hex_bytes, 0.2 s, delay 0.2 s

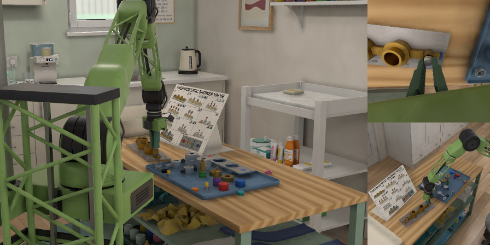R -127 582 2278, 0 100 0, 67 0 -74, 16. Base. Camera 628, 0 20 98, 100 0 0

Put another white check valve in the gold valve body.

7F480581580280070DE91800800800
